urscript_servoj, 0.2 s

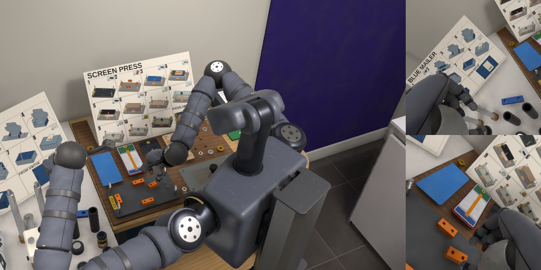R joints 101 12 -112 125 58 -91 130, 413 -14 80, 1 0 -100, 97 -23 1, 15, tips 15 26 124, 16 68 125, 6 44 74, -10 40 66, -21 39 60. L joints 128 84 -91 127 97 -85 32, 400 310 321, -1 0 -100, -97 25 0, 14, tips 15 -27 124, 15 -67 125, 6 -43 74, -10 -40 66, -21 -39 60. Torso joints 638. Base. Camera -383 739 1311, 46 -57 -68, -73 -67 7
servoj([1.7638, 0.2167, -1.9604, 2.1866, 1.0038, -1.5878, 2.2736]) # right
rq_move(216) # right
set_thumb([0.015, 0.026, 0.124]) # right
set_index([0.016, 0.068, 0.125]) # right
set_middle([0.006, 0.044, 0.074]) # right
set_ring([-0.010, 0.040, 0.066]) # right
set_little([-0.021, 0.039, 0.060]) # right
servoj([2.2317, 1.4619, -1.5821, 2.2240, 1.7003, -1.4815, 0.5526]) # left
rq_move(219) # left
set_thumb([0.015, -0.027, 0.124]) # left
set_index([0.015, -0.067, 0.125]) # left
set_middle([0.006, -0.043, 0.074]) # left
set_ring([-0.010, -0.040, 0.066]) # left
set_little([-0.021, -0.039, 0.060]) # left
set_torso([0.638])
set_base([0.000, 0.000, 0.0000])

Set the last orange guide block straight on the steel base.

servoj([1.7173, 0.2163, -2.0057, 2.1674, 0.9283, -1.5431, 2.2508]) # right
set_index([0.015, 0.067, 0.125]) # right
set_little([-0.022, 0.039, 0.059]) # right
servoj([2.2312, 1.4608, -1.5825, 2.2233, 1.6999, -1.4811, 0.5530]) # left
set_thumb([0.015, -0.026, 0.124]) # left
set_middle([0.006, -0.043, 0.073]) # left
set_little([-0.021, -0.039, 0.059]) # left
set_base([0.000, 0.000, 0.0002])
